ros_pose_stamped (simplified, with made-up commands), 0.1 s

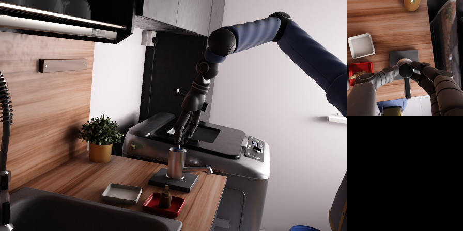R 675 -252 174, 26 -6 -96, -14 -99 2, 25, tips 0 -24 175, 15 23 178, -15 23 178. Camera 400 975 490, 24 -95 -19, -96 -26 11
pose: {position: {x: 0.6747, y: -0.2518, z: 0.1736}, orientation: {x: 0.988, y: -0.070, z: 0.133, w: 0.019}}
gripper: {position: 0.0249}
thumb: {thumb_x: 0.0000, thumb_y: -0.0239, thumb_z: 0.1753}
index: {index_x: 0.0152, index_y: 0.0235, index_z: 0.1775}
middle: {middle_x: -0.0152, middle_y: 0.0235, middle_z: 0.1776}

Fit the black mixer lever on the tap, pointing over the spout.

pose: {position: {x: 0.6744, y: -0.2517, z: 0.1683}, orientation: {x: 0.988, y: -0.070, z: 0.134, w: 0.020}}
gripper: {position: 0.0098}
thumb: {thumb_x: 0.0000, thumb_y: -0.0035, thumb_z: 0.1672}
index: {index_x: 0.0152, index_y: 0.0054, index_z: 0.1714}
middle: {middle_x: -0.0152, middle_y: 0.0055, middle_z: 0.1711}
